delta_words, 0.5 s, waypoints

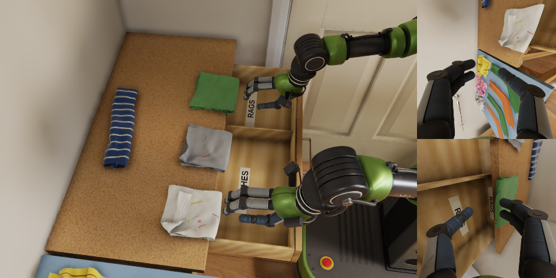R 111 917 773, -77 64 10, -63 -77 9, 46, tips 0 -32 146, 12 31 147, -12 31 147. L 37 736 333, -84 53 12, 52 85 -8, 40, tips 0 29 145, 12 -28 147, -12 -28 146. Base. Camera 1697, -2 82 57, 100 3 0

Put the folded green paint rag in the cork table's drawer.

R left 20 down 11 away 26 tipleft 1 open 1t500500500i500500500m500500500 L right 0 open 1t500501500i500500500m500499500
